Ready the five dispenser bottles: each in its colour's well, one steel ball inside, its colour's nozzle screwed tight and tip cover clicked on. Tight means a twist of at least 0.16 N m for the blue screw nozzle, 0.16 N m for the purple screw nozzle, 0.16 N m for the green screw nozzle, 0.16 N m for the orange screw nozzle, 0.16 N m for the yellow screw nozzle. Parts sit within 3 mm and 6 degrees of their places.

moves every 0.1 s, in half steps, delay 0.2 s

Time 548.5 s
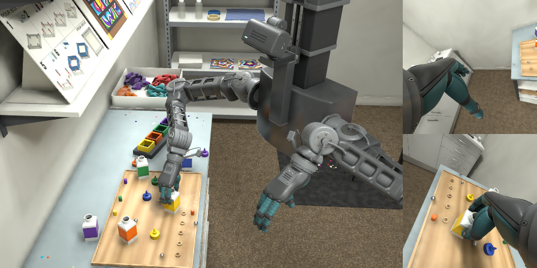C533 R471757538500600500456500410041t515518624i523574625m506574625r490541559e474704652 L546682437500600500581500558096t515512623i521394624m504394625r487393622e644679439

R487428536t500511498r500501499
R477424564
R470434585502498501500
R467444594
R467450599501498498500
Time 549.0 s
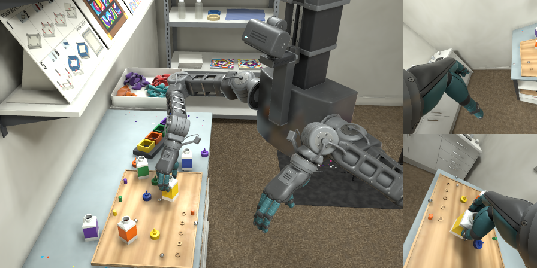C533 R469744545499600500456499410041t515518624i523574625m506574625r490542556e476696659 L546682437500600500581500558096t515512623i521394624m504394625r487393622e644679439

R466450601
R464454600
R463458602
R463468604e581450549
R461478607500498500500e582458543
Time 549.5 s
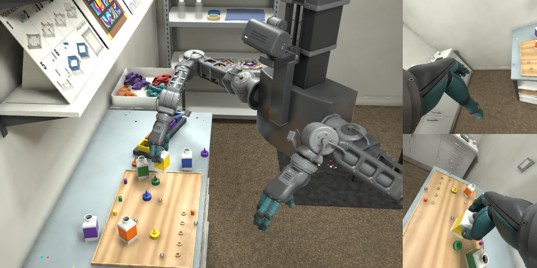C533 R459731571500600500457500410041t515518624i523574625m506574625r490542556e493679680 L546682437500600500581500558096t515512623i521394624m504394625r487393622e645679439

R463490608e575470534
R462500610
R462510610
R460516609
R461524607
